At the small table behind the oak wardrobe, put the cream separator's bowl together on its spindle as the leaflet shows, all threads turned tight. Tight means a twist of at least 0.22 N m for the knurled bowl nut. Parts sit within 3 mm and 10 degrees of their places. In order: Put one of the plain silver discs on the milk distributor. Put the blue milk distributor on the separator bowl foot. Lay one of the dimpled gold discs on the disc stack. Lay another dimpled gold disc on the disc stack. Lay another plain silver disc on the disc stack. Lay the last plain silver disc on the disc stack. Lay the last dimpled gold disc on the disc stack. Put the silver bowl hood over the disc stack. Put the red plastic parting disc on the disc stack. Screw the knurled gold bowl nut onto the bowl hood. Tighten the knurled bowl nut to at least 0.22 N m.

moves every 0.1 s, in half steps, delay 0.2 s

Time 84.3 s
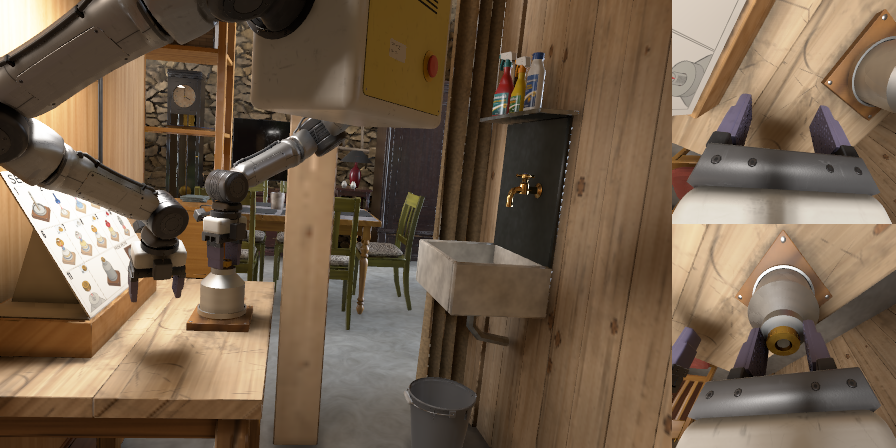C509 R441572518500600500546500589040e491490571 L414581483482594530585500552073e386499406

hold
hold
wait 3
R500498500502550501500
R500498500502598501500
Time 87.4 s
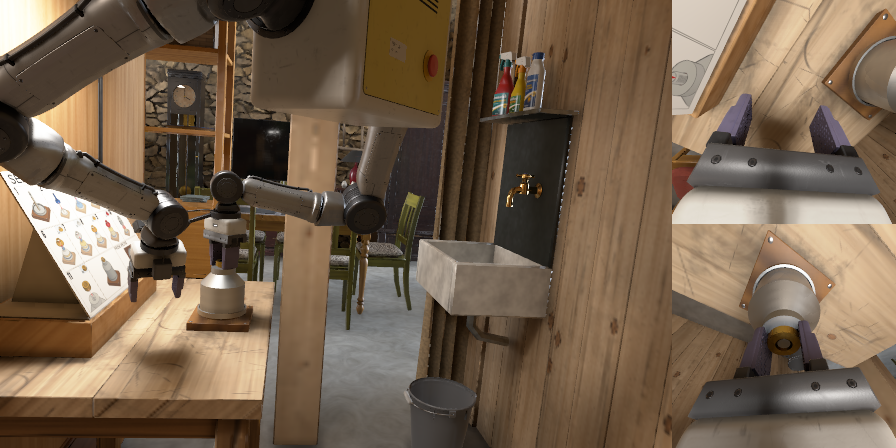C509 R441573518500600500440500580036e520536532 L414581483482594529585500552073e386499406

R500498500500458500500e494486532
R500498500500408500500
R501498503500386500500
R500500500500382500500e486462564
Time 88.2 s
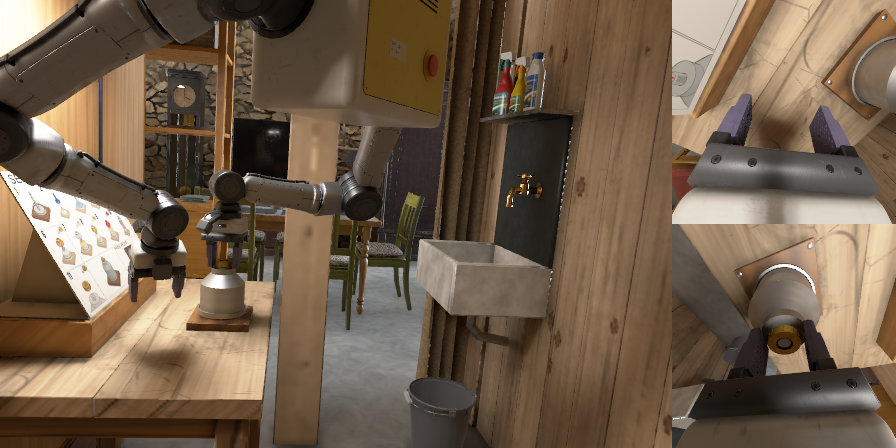C509 R441572518500600501404500471046e516526549 L414581483482594530585500552073e386499406

R500500500500382500500
R499498502500382500500
R500498500500384500500
R500500500500384500500
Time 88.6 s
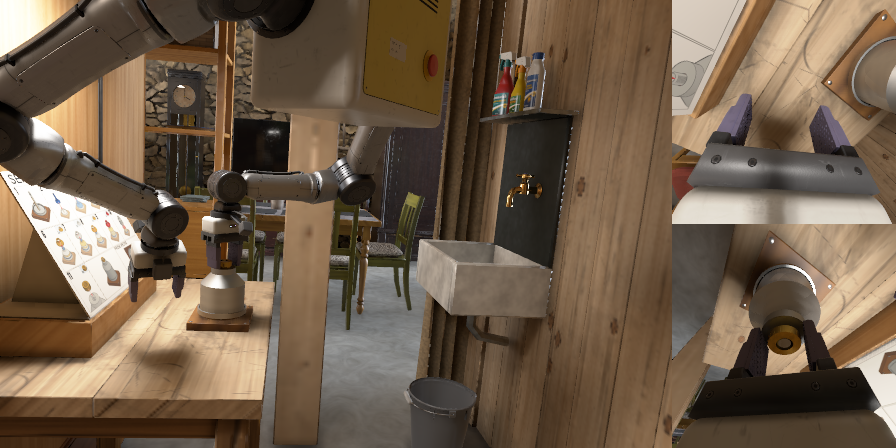C509 R441572518500600500452500412046e511518558 L414581483482594530585500552073e386499406

R500500500500384500500
R500500500499382497500e471460527
R498498499501382498500
R497498501500384500500
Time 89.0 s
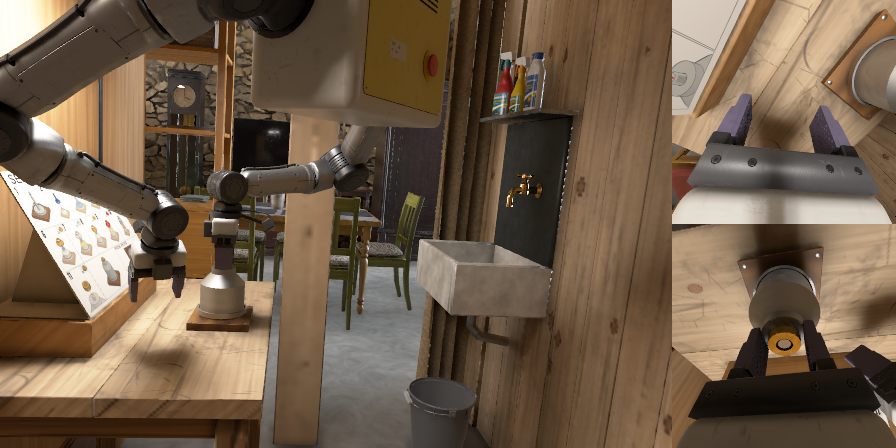C509 R441572518500600500536500407046e506510564 L414581483482594530585500552073e386499406

R501500498498384499500
R500500500500382500500
R500500500500382500500
R500500500500384500500e471460512
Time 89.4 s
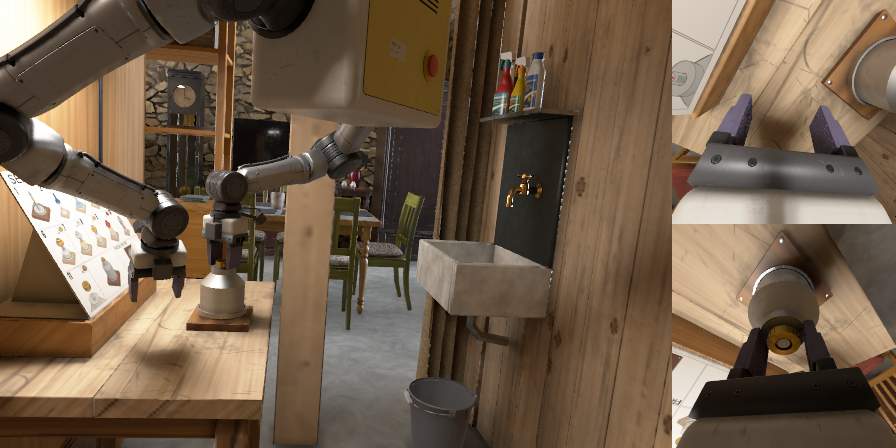C509 R441572518500600500595500469046e501503568 L414581483482594530585500552073e386499406

R500500500500384500500
R499498502500384500500
R500498500501382498500
R500500500500390500460
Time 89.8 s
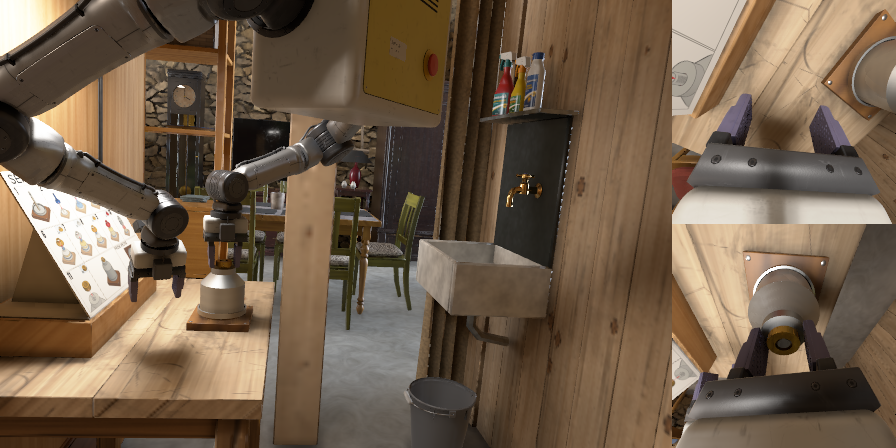C509 R441572518500600500578500562046e495494570 L414581483482594530585500552073e386499406

R500500500498428499460
R500500500500468500460
hold
R498500499500500500460
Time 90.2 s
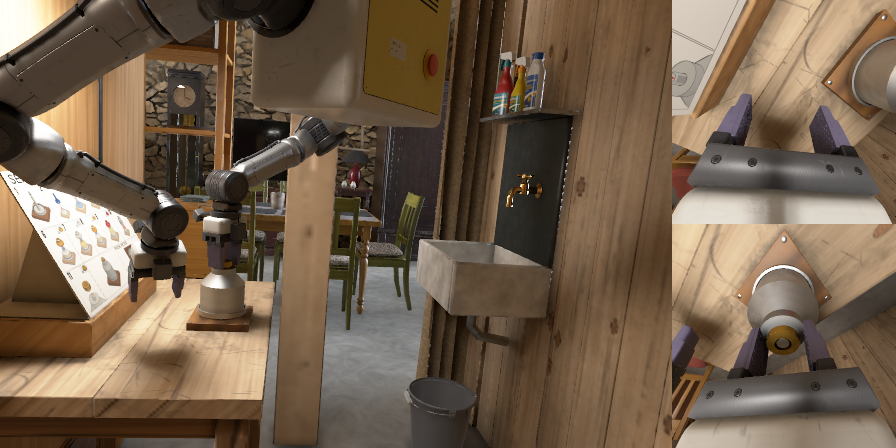C509 R441572518500600500544500590042e491490571 L414581483482594530585500552073e386499406

hold
hold
R500498500500500500500
hold
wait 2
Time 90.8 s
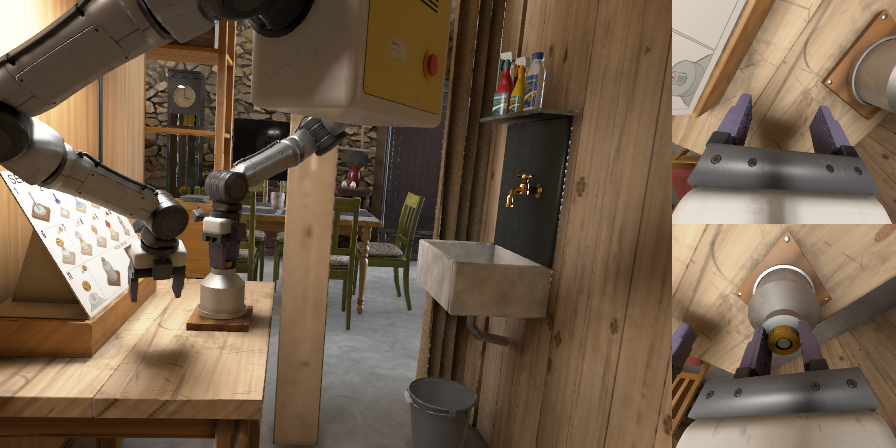C509 R441572518500600500543500590035e491490571 L414581483482594530585500552073e386499406

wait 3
R499496502500548500500
R500496500500596500500
R500496500500614500500
R500496500500616500500e525530494
R499496502500616500500
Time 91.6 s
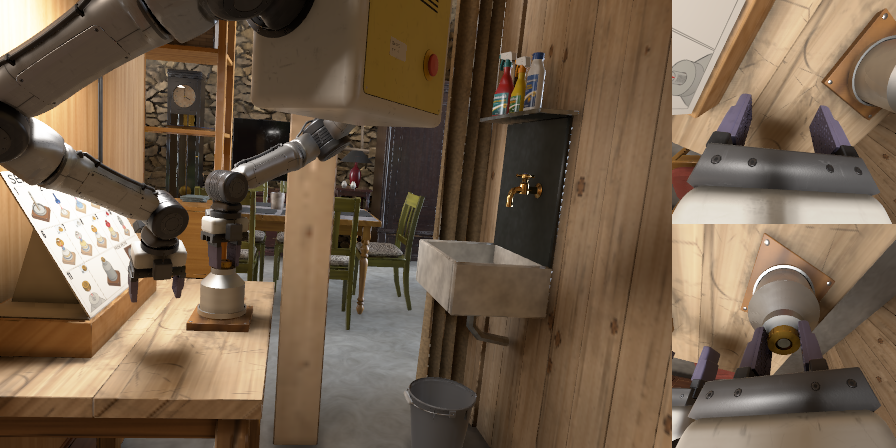C509 R441572518500600500590500543036e495495570 L414581483482594530585500552073e386499406

R499496502500616500500
R500496500500616500500
R500496500500616500500
R502496501500616500500e524530489
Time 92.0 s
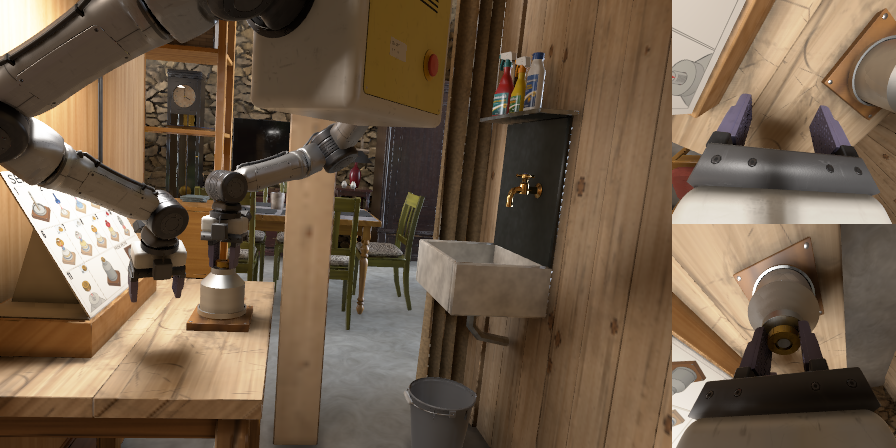C509 R441572518500600500591500459036e501502568 L414581483482594530585500552073e386499406

R502496501499614502500
R502496501500614500500
R502496501500616500500
R500496500500616500500
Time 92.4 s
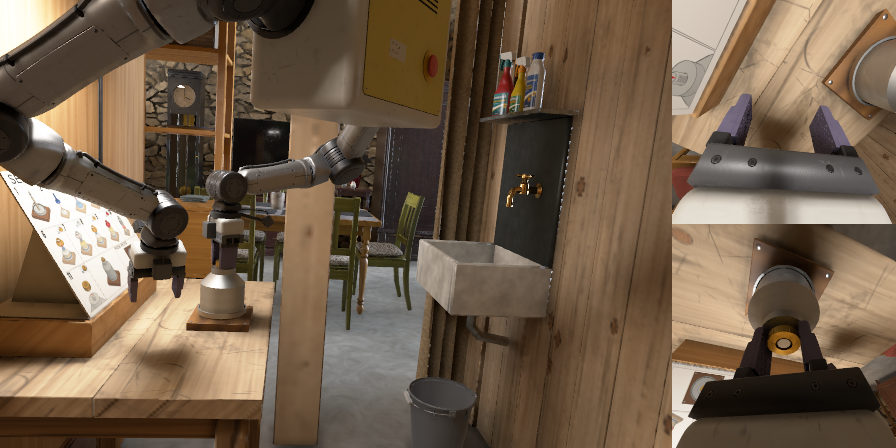C509 R441572518500600500538500408036e506510564 L414581483482594530585500552073e386499406

R502496501500616500500
R502496501500616500500e520530475
R502496501500616500500
R502496501500614500500
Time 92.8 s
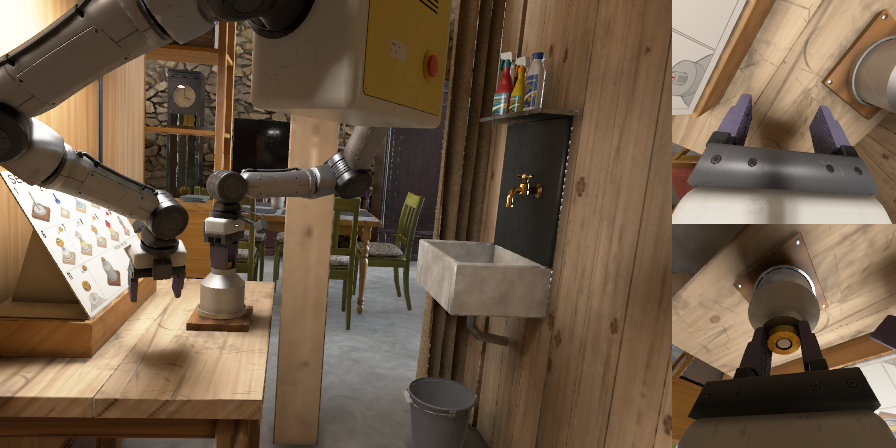C509 R440572518500600500453500411036e511518558 L414581482482594529585500552073e386499406

R502498501500616500500
R499500502500616500500
R502500501500616500500e519536455
R502500501502618501500
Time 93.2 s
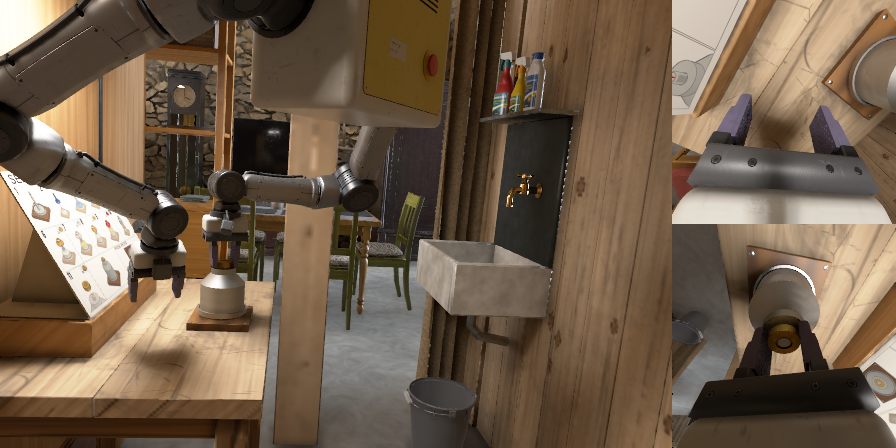C509 R440572518500600500403500477036e516526550 L414581483482594530585500552073e386499406

R501500498500610500500
R501502498500568500500
R499502497500524500500
hold
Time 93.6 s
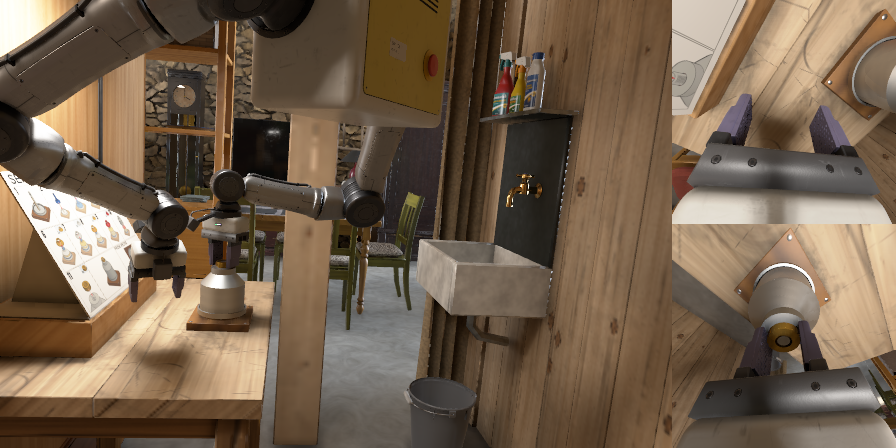C509 R441572518500600500412500547035e519532540 L414581483482594529585500552073e386499406

R500502500500502500500
R500502500500502500517
hold
hold
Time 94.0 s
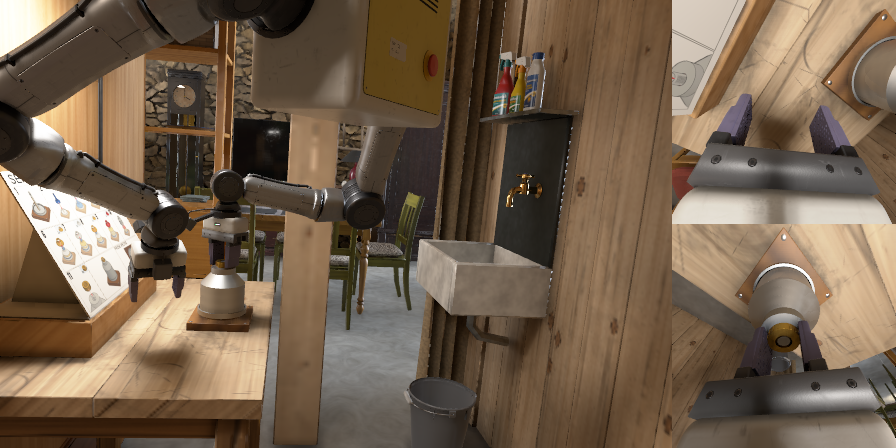C509 R441572518500600500413500549035e519533540 L414581483482594530585500552073e386499406

hold
hold
hold
R498496499
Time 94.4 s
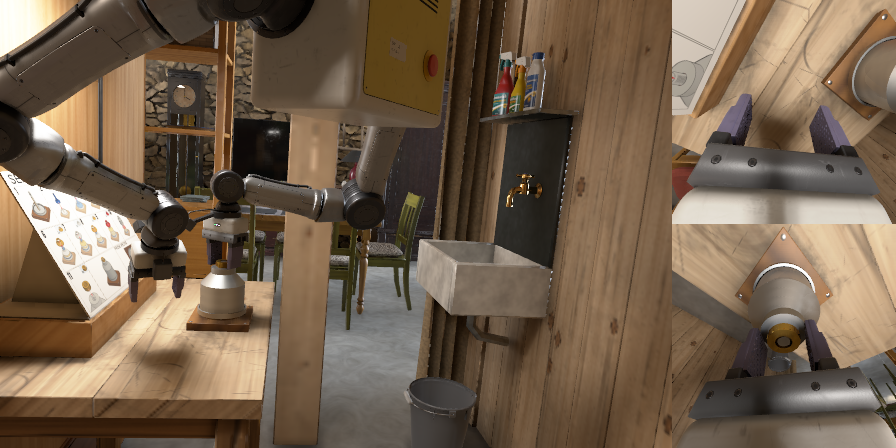C509 R441572518500600500413500549052e519533540 L414581483482594530585500552073e386499406

R501482498e496494510
R500462500
R505440508502500504500
R512426515506500509508
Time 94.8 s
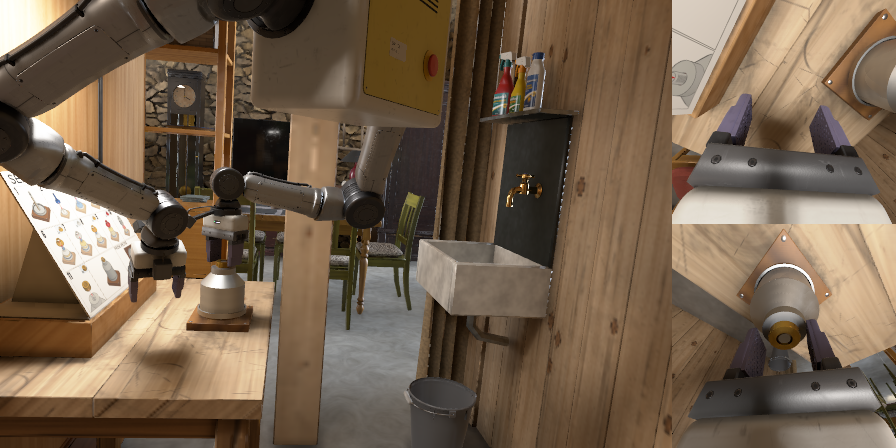C509 R441568518500600500413500549052e518532541 L414581483482594530585500552073e386499406

R529430530509500515500
R545440545513500520500
R559456556515500521500e581470551
R563468561515500521500e595462552
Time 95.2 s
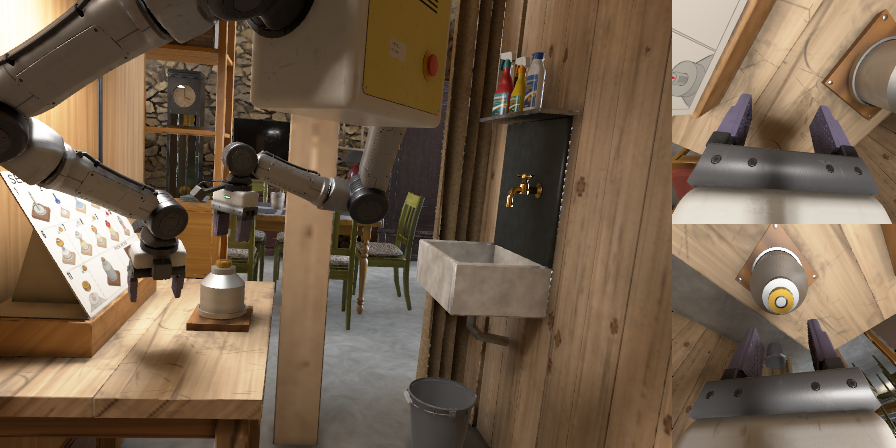C509 R448552526487599509414484549060e526529548 L414581483482594530585500552073e386499406

R564478564513500517500e599456546
R559486556510500514500
R544492542506500509500
R527496524
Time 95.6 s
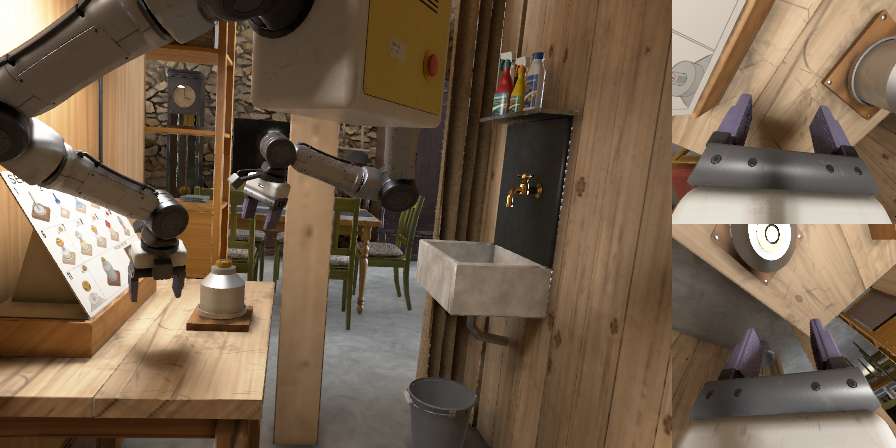C509 R460548537476596517417471547060e546520557 L414581483482594530585500552073e386499406

R511498512
hold
hold
hold
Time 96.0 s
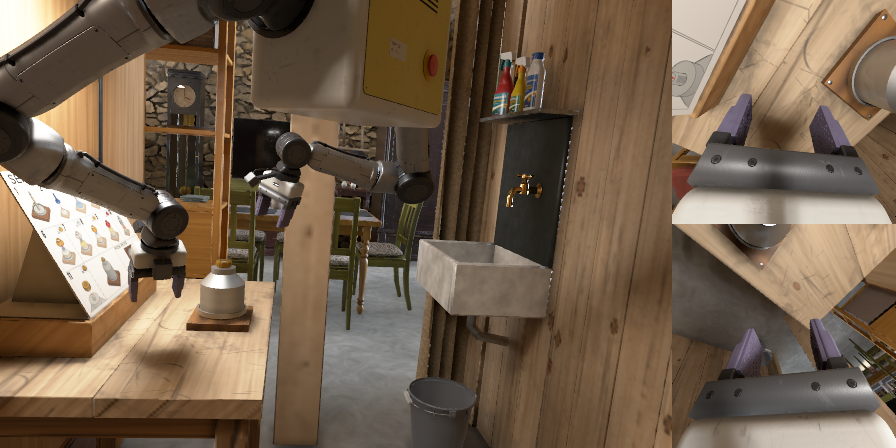C509 R464547541475595518417469546060e552516559 L414581483482594530585500552073e386499406

hold
hold
R500502500
hold
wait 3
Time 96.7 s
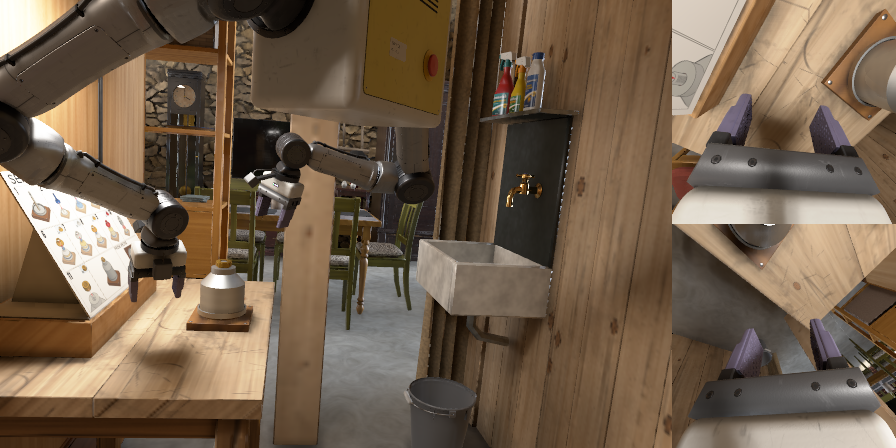C509 R464547541475595518417469546060e552516559 L414581483482594530585500552073e386499406

hold
hold
hold
hold
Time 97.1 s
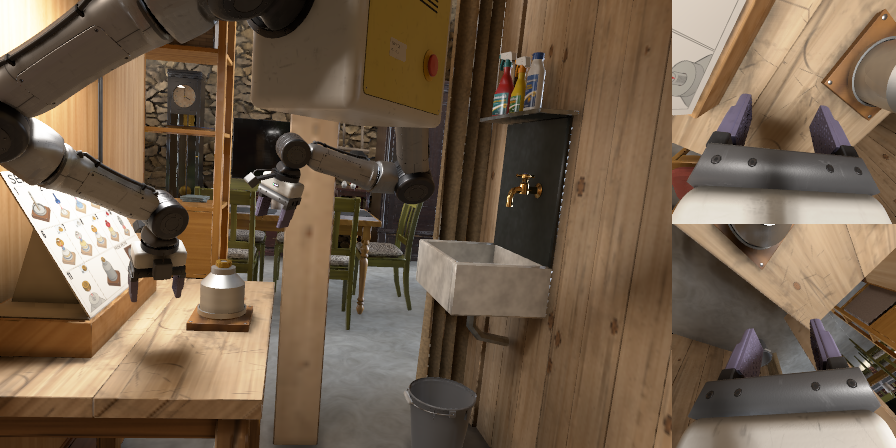C509 R464547541475595518417469546060e552516559 L414581483482594530585500552073e386499406

hold
hold
